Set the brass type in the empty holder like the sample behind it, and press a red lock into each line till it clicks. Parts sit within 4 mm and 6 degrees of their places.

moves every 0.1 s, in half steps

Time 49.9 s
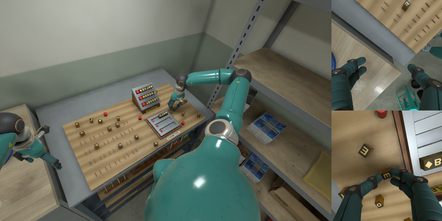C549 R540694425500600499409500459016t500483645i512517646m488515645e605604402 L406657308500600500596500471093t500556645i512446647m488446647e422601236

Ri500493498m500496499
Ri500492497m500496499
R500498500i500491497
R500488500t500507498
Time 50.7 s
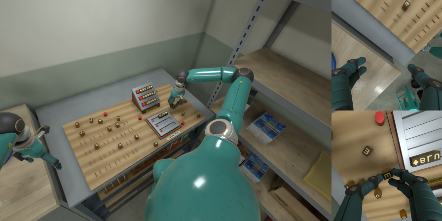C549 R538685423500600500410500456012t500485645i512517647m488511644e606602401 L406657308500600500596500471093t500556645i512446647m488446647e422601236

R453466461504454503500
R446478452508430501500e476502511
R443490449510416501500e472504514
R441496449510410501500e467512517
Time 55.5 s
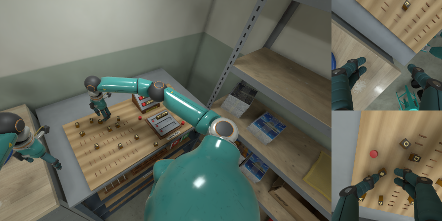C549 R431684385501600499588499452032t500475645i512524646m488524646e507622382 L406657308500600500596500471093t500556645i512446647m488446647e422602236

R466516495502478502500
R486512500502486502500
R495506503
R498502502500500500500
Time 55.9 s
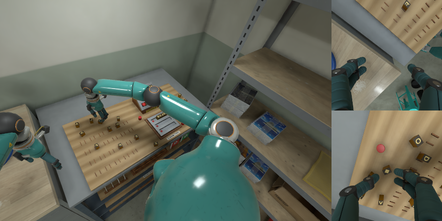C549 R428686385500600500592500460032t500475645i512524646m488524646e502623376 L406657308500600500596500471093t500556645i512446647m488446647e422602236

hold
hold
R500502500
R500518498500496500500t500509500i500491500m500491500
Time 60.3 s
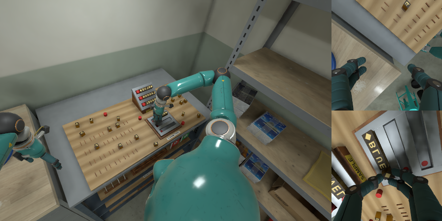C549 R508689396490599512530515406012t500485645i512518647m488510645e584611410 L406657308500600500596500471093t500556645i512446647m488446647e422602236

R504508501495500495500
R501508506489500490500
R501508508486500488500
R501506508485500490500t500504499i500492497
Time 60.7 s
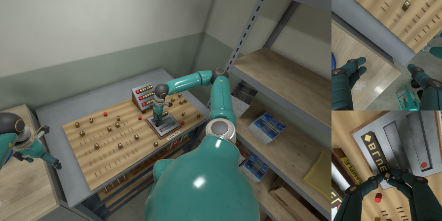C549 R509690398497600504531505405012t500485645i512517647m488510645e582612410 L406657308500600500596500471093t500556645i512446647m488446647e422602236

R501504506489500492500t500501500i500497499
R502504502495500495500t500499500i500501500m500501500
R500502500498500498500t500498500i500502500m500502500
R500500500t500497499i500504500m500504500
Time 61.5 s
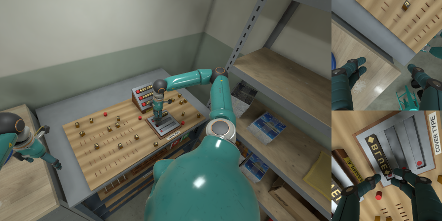C549 R509685398500600500531500405025t500478645i512523647m488517645e581611411 L406657308500600500596500471093t500556645i512446647m488446647e422602236

R500448500m500507502
R500446498m500505501
R500450498t500499500
R500460500t500499500
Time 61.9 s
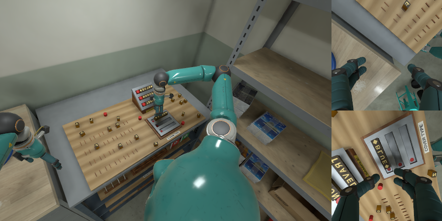C549 R509674398500600500531500405031t500476645i512524647m488523647e583607410 L406657308500600500596500471093t500556645i512446647m488446647e422602236

R498476500
hold
R500500500
hold
hold
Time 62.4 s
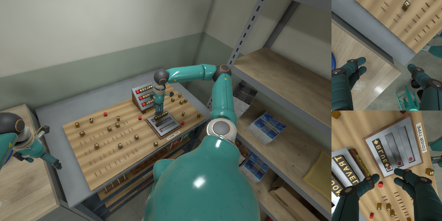C549 R509672398500600500531500405031t500475645i512524647m488523647e583607409 L406657308500600500596500471093t500556645i512446647m488446647e422602236

B500501494
B501503483
B502505470
B503506458
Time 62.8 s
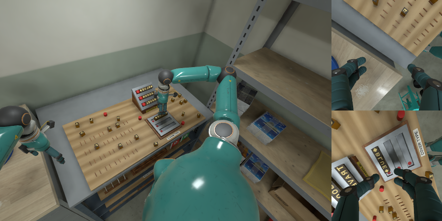C549 R515672399500600500525500403031t500475645i512524647m488523647e588607407 L407657316500600500594500465093t500556645i512446647m488446647e419602241

B503507448
B504509440
B505510434
B505511429
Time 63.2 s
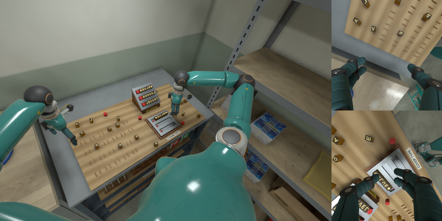C549 R535672400500600500506500400031t500475645i512524647m488523647e607607395 L414657340500600500585500448093t500556645i512446647m488446647e411602262

B505511426
B505511425
B505511426
B504511429
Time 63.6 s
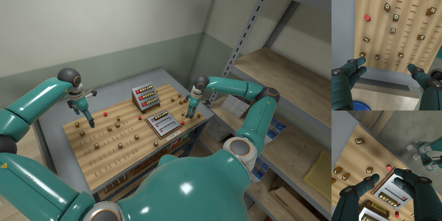C549 R559672397500600500483500401031t500475645i512524647m488523647e628607375 L427657366500600500571500430093t500556645i512446647m488446647e407602291

B504510434
B504509442
B503507451
B503506461
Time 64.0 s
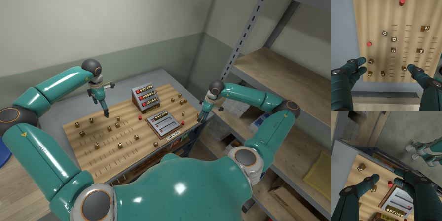C549 R576672390500600500467500406031t500475645i512524647m488523647e641607356 L440657382500600500558500419093t500556645i512446647m488446647e408602313

B502504472
B501502484
hold
hold
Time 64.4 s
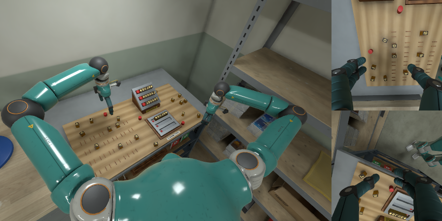C549 R580672389500600500463500407031t500475645i512524647m488523647e644607349 L444657386500600500555500416093t500556645i512446647m488446647e409602321

hold
hold
hold
E505500
E526500
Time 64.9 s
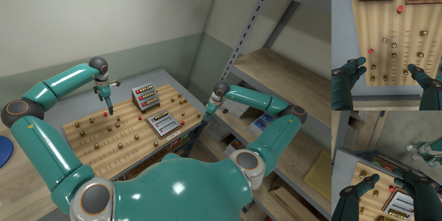C549 R580672389500600500463500407031t500475645i512524647m488523647e644607350 L444657386500600500555500416093t500556645i512446647m488446647e409602320

E557500
E590500
E613500
E621500
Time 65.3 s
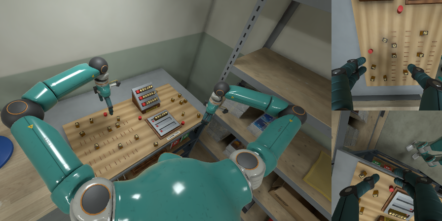C549 R580672389500600500463500407031t500475645i512524647m488523647e644607350 L444657386500600500555500416093t500556645i512446647m488446647e409602320

E612500
E587500
E553500
hold
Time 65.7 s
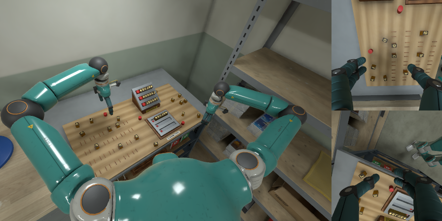C549 R580672389500600500463500407031t500475645i512524647m488523647e644607350 L444657386500600500555500416093t500556645i512446647m488446647e409602320

hold
hold
hold
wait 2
R501502513500476500500
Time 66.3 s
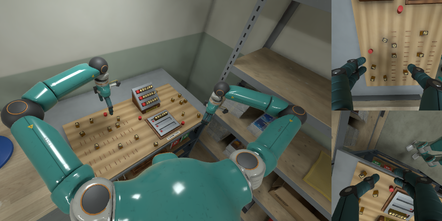C549 R580672389500600500463500407031t500475645i512524647m488523647e644607350 L444657386500600500555500416093t500556645i512446647m488446647e409602320

R504502526500450500500
R505502532500430500500
R503502531500416498500
R504504530500410498500
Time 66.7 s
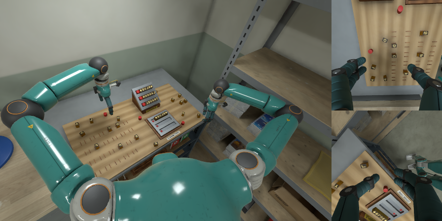C549 R581673395500600500512500401031t500475645i512524647m488524647e642609352 L444657386500600500555500416093t500556645i512446647m488446647e409602320

R504504530500408500500
R504504530500408500500
R504504530500408498500e489502512
R505506530502408498500
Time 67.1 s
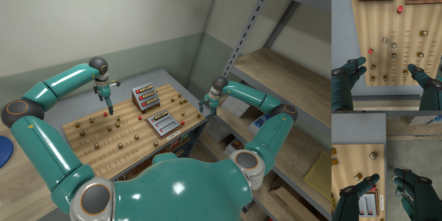C549 R581674401500600499573499432031t500475645i512524647m488524647e640610355 L444657386500600500555500416093t500556645i512446647m488446647e409602320

R504506530502408500500
R504508528500408500500
R504510528500408498500
R502514527500408498500
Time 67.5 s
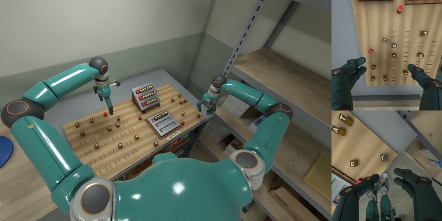C549 R582676408500600500600500495031t500475645i512524647m488524647e638613357 L444657386500600500555500416093t500556645i512446647m488446647e409602320

R502516525500408498500
R503518521500408500500
R504520519500408500500e492506506
R502526517500408498500
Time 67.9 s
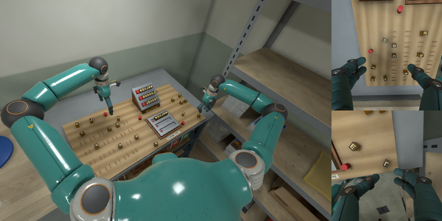C549 R583680413500600499580500561031t500475645i512524647m488524647e636616360 L444657386500600500555500416093t500556645i512446647m488446647e409602320

R501526515500410498500
R502528509500428500500
R501524504500448500500
R502514500500472500500
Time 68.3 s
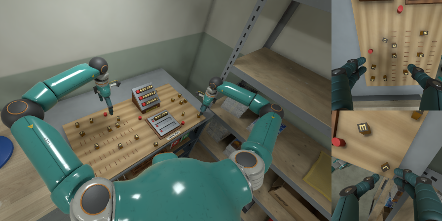C549 R583685415500600500536500593031t500475645i512524647m488524647e634618361 L444657386500600500555500416093t500556645i512446647m488446647e409602320

R500506500
hold
hold
R496506499500498500500
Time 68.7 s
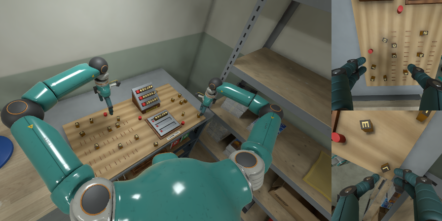C549 R583686415500600500532500595031t500475645i512524647m488524647e634619361 L444657386500600500555500416093t500556645i512446647m488446647e409602320

R490512498500496500500t500504500i500495500m500495500
R493520496t500511500i500494500m500489500
R498524500t500510500m500495500
R500526500t500505500i500494500m500494500
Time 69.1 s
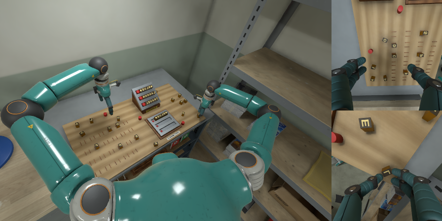C549 R582691415500600500531500595016t500484645i512519647m488517647e634621362 L444657386500600500555500416093t500556645i512446647m488446647e409602320

R500524500t500503500i500494500m500496500
R500514500t500502499i500497499m500496499
Rt500507498i500495498m500495498
Rt500508497m500496498
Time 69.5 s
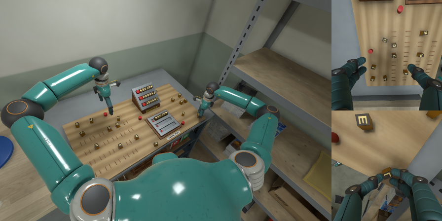C549 R581693415500600500531501595013t500484645i512518647m488512646e634622362 L444657386500600500555500416093t500556645i512446647m488446647e409602320

Rt500506498
Rt500504499m500499500
Rt500503499 L496502499t500495500i500504500m500504500
L480508496500498500500t500487500i500512500m500512500
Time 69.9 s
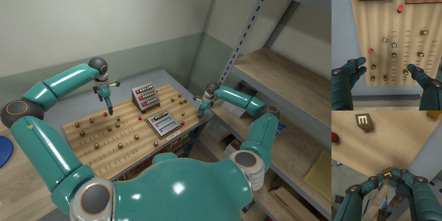C549 R581693415500600500531500595012t500485645i512518647m488510645e634622362 L443657386500600500555500416089t500554645i512448647m488448647e409602320

L463514492
R500490500 L453518491500496500500i500512500m500512500
R498476500 L449518490500494500500t500496500i500512500m500512500
R490460498 L447518488500494500500t500497500i500512500m500512500
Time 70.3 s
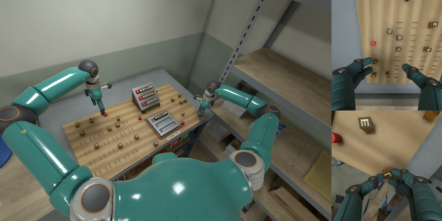C549 R581690415500600500531500595013t500485645i512518647m488510645e634621362 L432661384500600500558500418064t500543645i512462647m488462647e405604316

R480452496502504500500 L447520488500494500500t500495500i500512500m500512500
R465458490502524500500 L449520488500494500500t500490500i500512500m500512500
R450468487502546502500t500505498i500494498 L447520488500494500500t500488500i500505500m500505500
R440480484501568504500t500506498i500493498m500499500e478490516 L447520490500494500500t500488500i500505500m500505500
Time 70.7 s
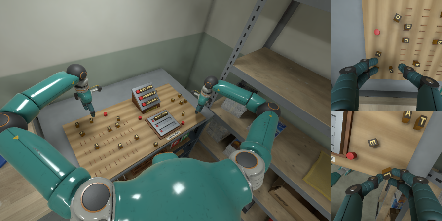C549 R573681412499600501553499585012t500485645i512518647m488510645e632618363 L421665381500600500562500421042t500533646i512473647m488473647e401606310

R436488485503586507500t500507498 L449518490500494500500t500499500
R436494485502592509500t500507497i500492497m500498499 L449520488500494502500t500497499i500506499m500506499
R436498483502594509500t500507497i500491497m500498499 L449520488500496502500t500499500i500501500m500501500
R436500483502594509500t500507497i500490497m500498499 L451524489500496500500t500494499i500502499m500502499
